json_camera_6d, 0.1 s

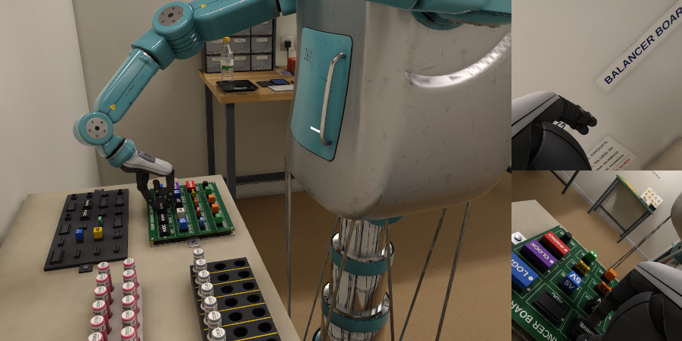R -214 74 951, 7 92 39, 96 -16 21, 4, tips 16 33 124, 16 59 126, 7 45 63. L -291 -277 574, -1 92 39, 97 -9 24, 96, tips 15 12 123, 21 -106 124, 4 -106 125. Base. Camera 476, 0 -92 -39
{"right": {"position": [-0.214, 0.074, 0.951], "rotation": [-0.253, -0.365, 0.896, 0.965, -0.161, 0.207], "gripper": 0.004, "thumb": [0.016, 0.033, 0.124], "index": [0.016, 0.059, 0.126], "middle": [0.007, 0.045, 0.063]}, "left": {"position": [-0.291, -0.277, 0.574], "rotation": [-0.254, -0.379, 0.890, 0.967, -0.094, 0.237], "gripper": 0.096, "thumb": [0.015, 0.012, 0.123], "index": [0.021, -0.106, 0.124], "middle": [0.004, -0.106, 0.125]}, "base": [0.000, 0.000, 0.000]}

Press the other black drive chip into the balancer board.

{"right": {"position": [-0.214, 0.078, 0.952], "rotation": [-0.258, -0.368, 0.893, 0.964, -0.160, 0.212], "gripper": 0.000, "thumb": [0.017, 0.044, 0.121], "index": [0.018, 0.048, 0.123], "middle": [0.007, 0.045, 0.063]}, "left": {"position": [-0.291, -0.277, 0.575], "rotation": [-0.254, -0.380, 0.889, 0.967, -0.092, 0.237], "gripper": 0.096, "thumb": [0.015, 0.012, 0.123], "index": [0.021, -0.106, 0.124], "middle": [0.004, -0.106, 0.125]}, "base": [0.000, 0.000, 0.000]}
